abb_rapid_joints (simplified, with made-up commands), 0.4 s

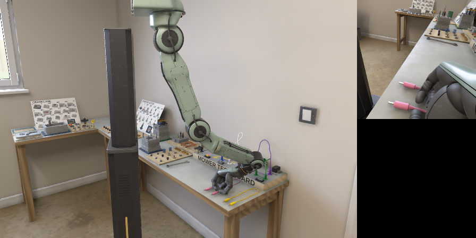R joints 0 13 53 24 -105 -106, 340 61 -8, -44 -19 -88, -40 92 1, 5, tips 22 39 128, 24 74 131, 8 52 90, -14 49 80. Torso joints 838. Base. Camera -58 -1091 671, 16 96 -23, 99 -16 0
MoveAbsJ [0.3,13.2,52.8,24.4,-105.0,-106.5], v10, fine, tool0;
g_MoveTo 4.9;
Set_thumb [22.3,39.1,128.5];
Set_index [23.7,73.8,130.7];
Set_middle [7.9,52.5,89.7];
Set_ring [-13.6,48.5,79.6];
Set_torso [837.6];
Set_base [0.0,0.0,0.0];

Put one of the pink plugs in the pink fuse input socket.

MoveAbsJ [0.2,13.9,50.7,24.3,-103.5,-107.1], v30, fine, tool0;
g_MoveTo 4.1;
Set_thumb [22.5,39.0,128.8];
Set_index [23.8,71.5,130.4];
Set_middle [7.9,52.5,88.7];
Set_ring [-13.6,48.9,79.3];
